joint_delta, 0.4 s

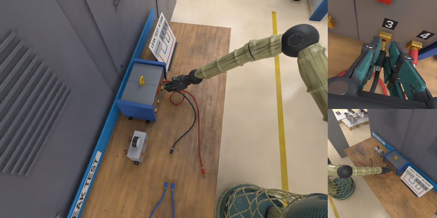R joints 123 47 12 86 1 2 127, 908 -563 82, 71 7 -70, 10 -100 0, 17. Torso joints 713. Base. Camera 669 46 1066, 20 -40 -89, -94 -33 -6

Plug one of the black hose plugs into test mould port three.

R490493507487504495501484 B500500500
